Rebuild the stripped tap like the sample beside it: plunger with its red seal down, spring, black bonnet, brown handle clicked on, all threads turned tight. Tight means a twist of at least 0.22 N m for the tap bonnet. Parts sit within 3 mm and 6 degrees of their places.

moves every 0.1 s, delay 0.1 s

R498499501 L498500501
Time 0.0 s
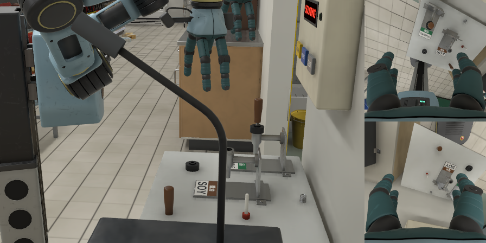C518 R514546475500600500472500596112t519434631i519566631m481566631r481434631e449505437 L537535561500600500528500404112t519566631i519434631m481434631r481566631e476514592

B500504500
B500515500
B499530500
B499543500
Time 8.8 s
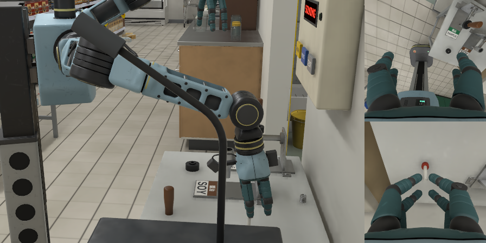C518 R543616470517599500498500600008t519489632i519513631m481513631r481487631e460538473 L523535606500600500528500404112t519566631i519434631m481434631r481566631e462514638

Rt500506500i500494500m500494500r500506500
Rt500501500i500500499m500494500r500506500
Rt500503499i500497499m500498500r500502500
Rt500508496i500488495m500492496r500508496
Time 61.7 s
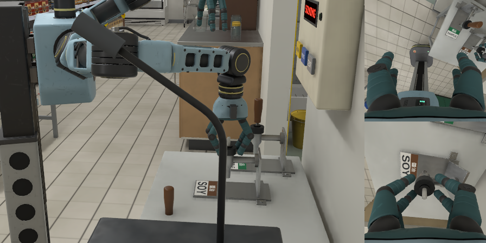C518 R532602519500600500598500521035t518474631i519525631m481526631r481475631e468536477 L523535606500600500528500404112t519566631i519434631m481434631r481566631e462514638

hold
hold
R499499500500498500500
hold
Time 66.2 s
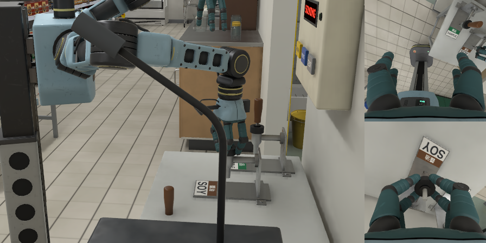C518 R531603520500600501477499597014t519484630i519514630m481516631r481482630e468531479 L523535606500600500528500404112t519566631i519434631m481434631r481566631e462514638

R501498501500534500500
R501499501500535500500
R500499501499535500500
R500498500499535499500
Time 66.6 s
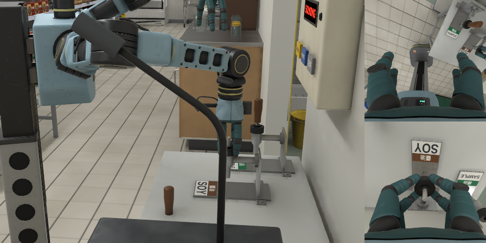C518 R531603520500600501510499599014t519484630i519514630m481516631r481482630e469530479 L523535606500600500528500404112t519566631i519434631m481434631r481566631e462514637

R500498500500533499500
R500498500500524499500
R500498500500514500500
R499499500500498500500i501484493m501476489r501520492
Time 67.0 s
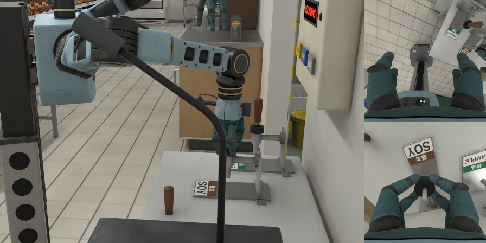C518 R531603520501600500541500591014t519483630i519514629m481516631r481482630e468530479 L523535606500600500528500404112t519566631i519434631m481434631r481566631e462514637

hold
hold
hold
hold
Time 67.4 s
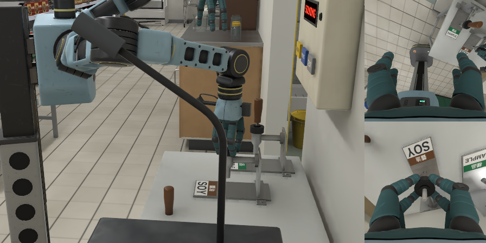C518 R531603520500600500538500593014t519483630i519514630m481516631r481482630e468530479 L523535606500600500528500404112t519566631i519434631m481434631r481566631e462514637

R499499500500503500500
R499499500500506500500
R499499500500507500500
R499499500500507500500
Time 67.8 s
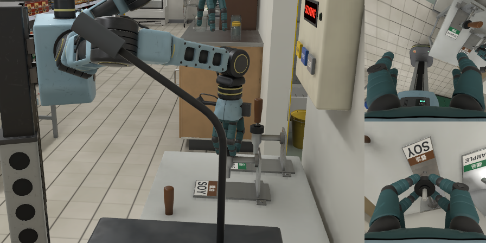C518 R531603520500600500541500591014t519483630i519514630m481516631r481482630e468530479 L523535606500600500528500404112t519566631i519434631m481434631r481566631e462514637

hold
hold
hold
hold
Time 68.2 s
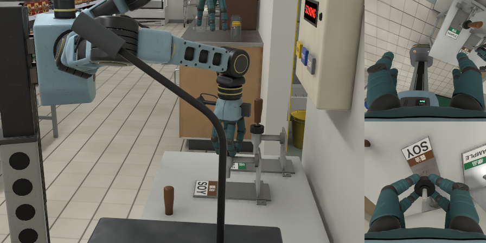C518 R531603520500600500544500590016t519483630i519514630m481517631r481482630e468530479 L523535606500600500528500404112t519566631i519434631m481434631r481566631e462514637

Rt500508497i501488495m501482492r501515494
R499498500t500503499i500496498m500494498r500505498
Rt500499500i500501500m500501500r500499500
R499496500t500497500i500503500m500503500r500497500
R498492500t500495500i500505500m500504500r500495500
R498486500t500487500i500516500m500514499r500487500
R498477501t500489501i500517500r500486500
R497469500500499499500i500514501m500509500r500492501
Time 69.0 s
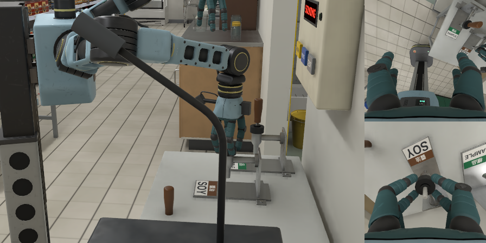C518 R531600519500600500545500589033t519474630i519523630m481525631r481474630e467529479 L523535606500600500528500404112t519566631i519434631m481434631r481566631e462514638

R490463493499494497500t500498501i500505501m500503500
R482464488498487495500e480544481
R498499500500500500500i500498500r500501500e501498501
Re510485509
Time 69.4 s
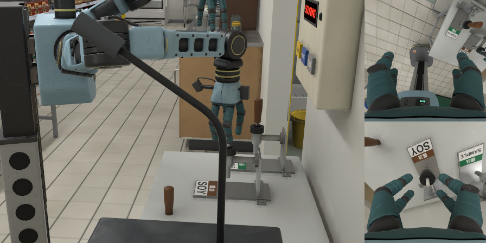C518 R529589517504600500539498592046t519469631i519532631m481531631r481468631e463535475 L523535606500600500528500404112t519566631i519434631m481434631r481566631e462514638

Ri500499500
hold
hold
R498498500
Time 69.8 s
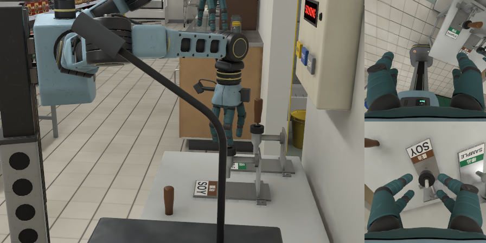C518 R531593519501600500543500590045t519470631i519531631m481531631r481469631e466529478 L523535607500600500528500404112t519566631i519434631m481434631r481566631e462514637

R498493500 L495501501
R497487500500499499500 L495504504
R493481495499496498500 L495507508
R486478491498492496500e486533486 L493510509
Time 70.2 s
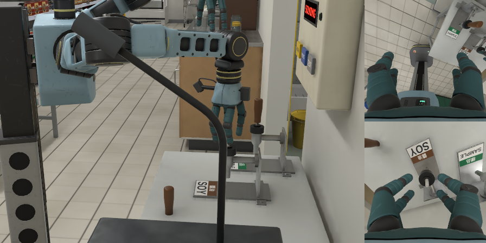C518 R530591519502600500543499590045t519470631i519531631m481531631r481469631e464530477 L523536606500600500528500404112t519566631i519434631m481434631r481566631e462514642

R481484487498489495500e488578485 L491510508e503500528
R478492484497488494500e491605493 L491509507e501498524
R477500481497488494500e490603503 L492509507e499497519
R473506477497487493500e479584508 L494509507e499498516
